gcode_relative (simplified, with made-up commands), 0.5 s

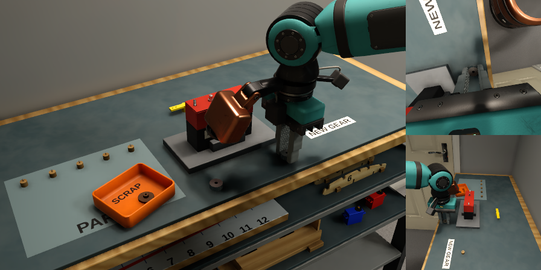R 531 328 30, 0 0 -100, -100 -4 0, 21. Camera 6 755 520, 74 -36 -56, -45 -89 -2

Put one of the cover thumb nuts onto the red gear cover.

G91 G1 X14.6 Y4.5 Z84.5 A-0.1 B0.1 C21.3 S15.1
